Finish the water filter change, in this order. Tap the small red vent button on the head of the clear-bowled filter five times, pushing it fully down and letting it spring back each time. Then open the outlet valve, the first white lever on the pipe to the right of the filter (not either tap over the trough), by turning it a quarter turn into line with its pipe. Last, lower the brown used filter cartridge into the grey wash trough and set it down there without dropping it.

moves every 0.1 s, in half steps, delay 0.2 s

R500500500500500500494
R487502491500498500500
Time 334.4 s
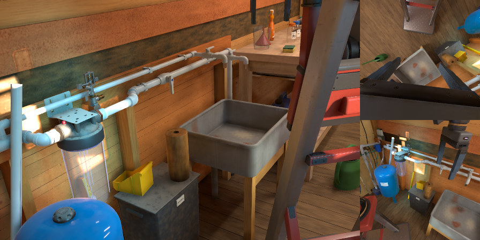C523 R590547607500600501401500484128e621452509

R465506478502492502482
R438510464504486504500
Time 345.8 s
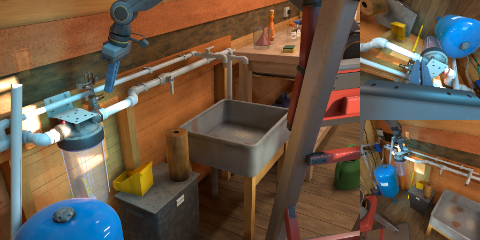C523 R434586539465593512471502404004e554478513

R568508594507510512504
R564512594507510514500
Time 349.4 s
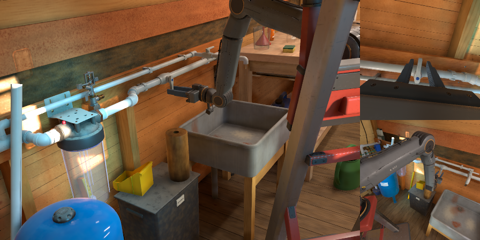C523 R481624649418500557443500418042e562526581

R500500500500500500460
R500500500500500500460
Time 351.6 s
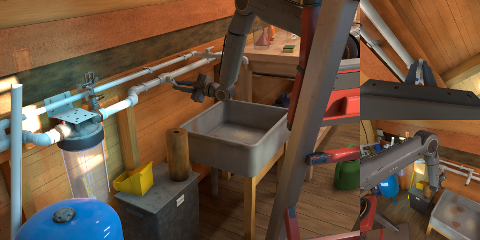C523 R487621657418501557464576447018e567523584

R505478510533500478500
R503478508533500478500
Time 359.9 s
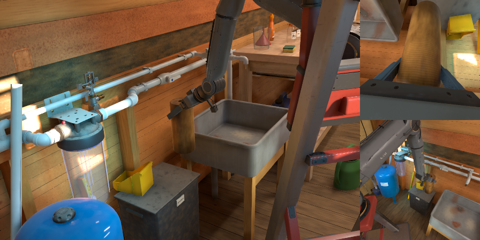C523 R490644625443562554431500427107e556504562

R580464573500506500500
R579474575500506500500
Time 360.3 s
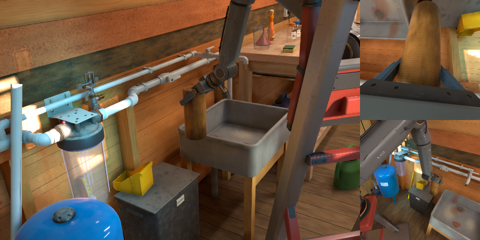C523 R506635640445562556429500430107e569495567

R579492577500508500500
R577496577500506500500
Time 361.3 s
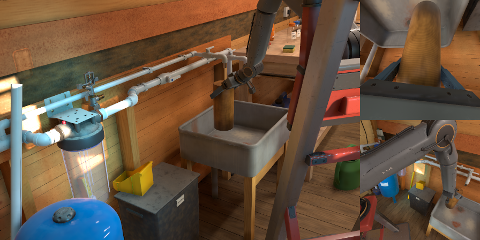C523 R546646679451561562421500438107e594507589

R523600521500506500500
R519602513498506500500
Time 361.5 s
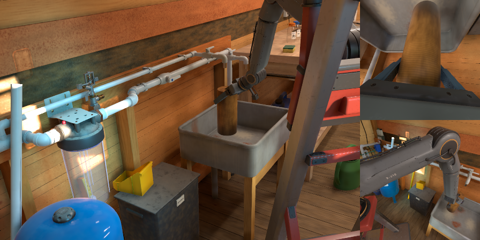C523 R550656684452561563420500440107e596516594

R510592505
R504576502
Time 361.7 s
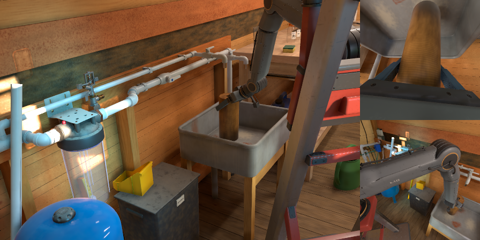C523 R553668686454561564419500441107e597526598

R500556498
R500540496
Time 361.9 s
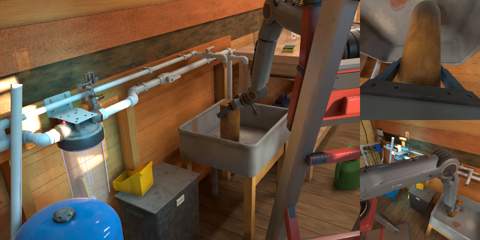C523 R554677687454561564418500442107e597536601

R500518498
hold
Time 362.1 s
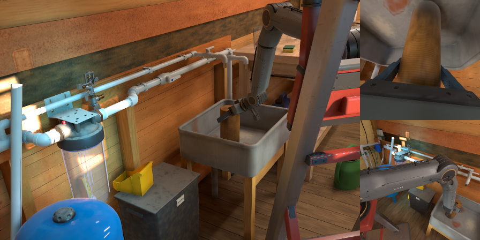C523 R554683687454561564418500442107e597542602

hold
hold
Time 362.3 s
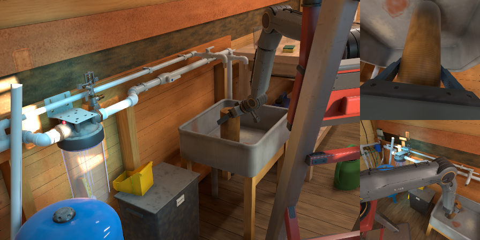C523 R554685687454561564418500442107e597545602

R500498498
R500502498
R500506498
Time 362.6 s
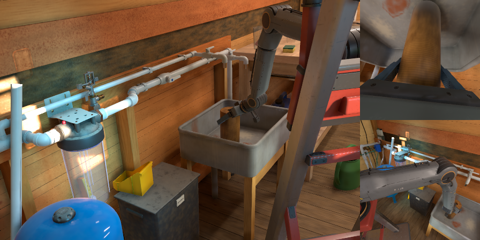C523 R554685687454561564418500442107e597545602

R500508498
R500508498
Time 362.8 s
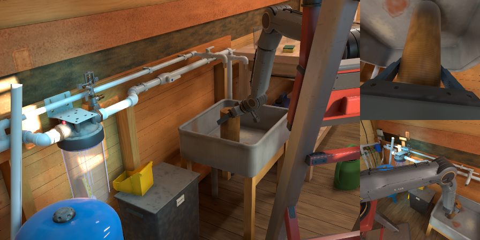C523 R554686687454561564418500442107e597545602

R500508498
R500496498
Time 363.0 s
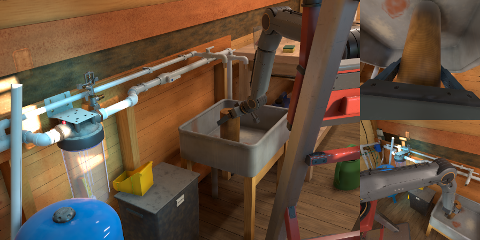C523 R554687687454561564418500442107e597546602

R502496498
hold
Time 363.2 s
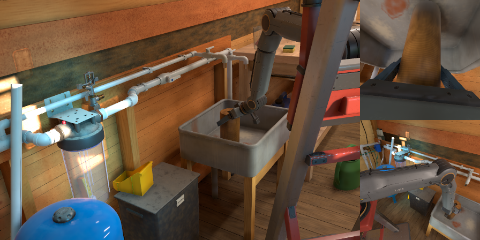C523 R553687687454561564418500442107e596547602

hold
hold
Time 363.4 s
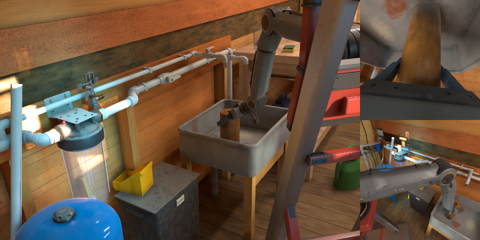C523 R553687687454562564418500442107e596547602

hold
R500498500500500500510
R500502500500500500521
hold
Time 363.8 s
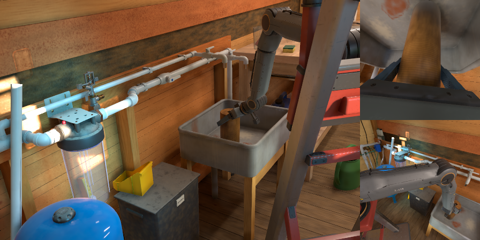C523 R554687687454562564418500442107e597547602

hold
hold
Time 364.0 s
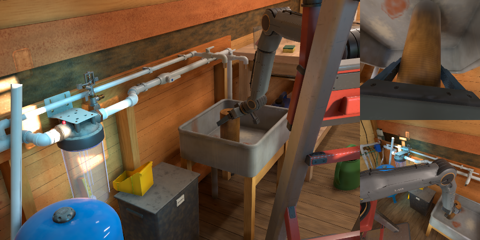C523 R553687687454561564418500442120e596547602

R502498496
R511486485
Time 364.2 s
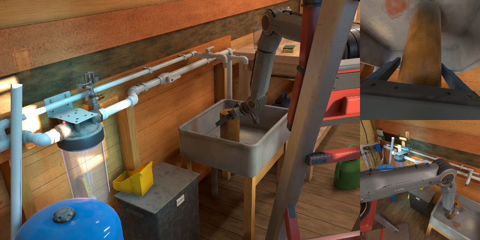C523 R554688687454561564418500442128e596547602

R520470471
R531450458
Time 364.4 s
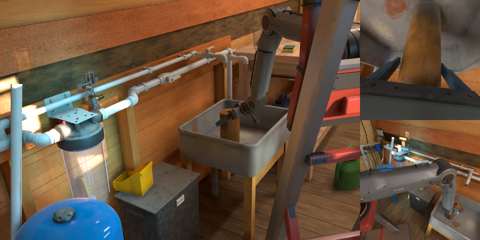C523 R554687686454562564418500442128e597547602

R537434448
R539422446
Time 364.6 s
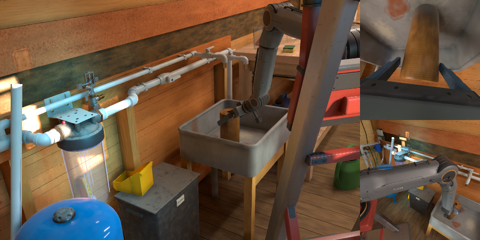C523 R557683683454561564418500442128e598543602

R537418448
R533416452500500500500
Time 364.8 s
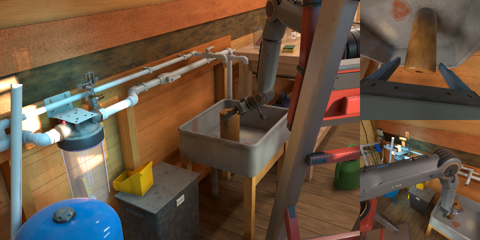C523 R561675677454561564418500442128e600534601

R531416456
R526428464
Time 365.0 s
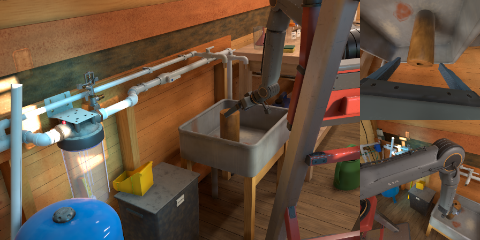C523 R565666671454561564418500442128e602524599

R520442473
R511466485
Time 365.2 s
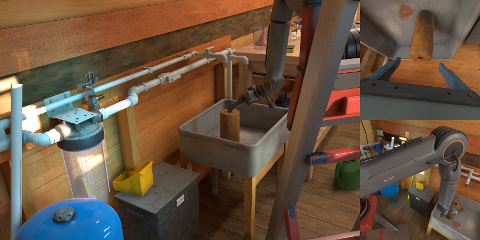C523 R568658667455561565418500443128e605514595

hold
hold
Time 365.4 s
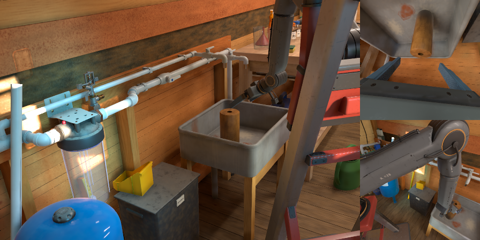C523 R570652664455561565418500443128e607508592

hold
hold
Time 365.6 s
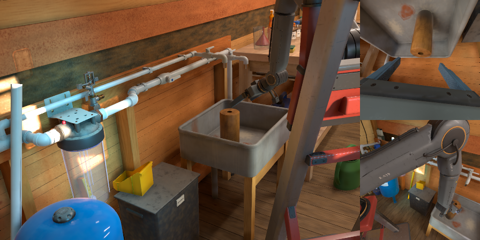C523 R570652664454561564418500442128e607506592

hold
hold
